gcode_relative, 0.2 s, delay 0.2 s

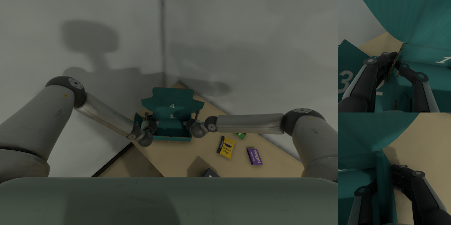R 523 -145 25, 59 -3 -80, -12 -99 -5, 7, tips 0 -23 146, 23 1 145, 0 1 145, -23 0 140. L 540 117 45, 81 -2 -58, 0 -100 3, 0, tips 0 9 144, 23 -2 145, 0 -7 147, -23 -12 148. Base. Head 0 57. Camera 119 6 776, 55 0 -84, 0 -100 0

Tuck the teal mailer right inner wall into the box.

T1 G91 G1 X0.6 Y0.3 Z-0.3 A0.0 B0.0 C0.0 S0.0
T1 M100 (ring) 0.0 -1.7 -0.2
T2 G91 G1 X0.6 Y0.6 Z-0.5
T2 M100 (index) 0.0 1.3 -0.5
T2 M100 (ring) 0.0 -1.2 1.4
M100 (base) 0.5 0.1 0.1
